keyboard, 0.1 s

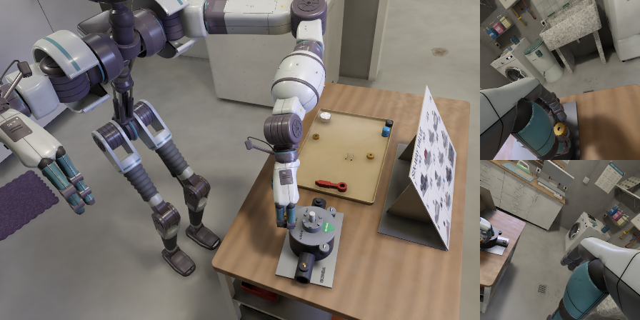R -409 502 491, 0 100 0, 77 0 -64, 119, tips 21 -14 152, 30 130 154, 6 130 155. L 23 873 658, -1 100 1, -6 -1 100, 30, tips 22 -33 153, 34 -83 155, 9 -83 154. Base. Camera 1795, -8 69 72, 99 12 0

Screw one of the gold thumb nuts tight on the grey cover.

L> d1 s1 q7
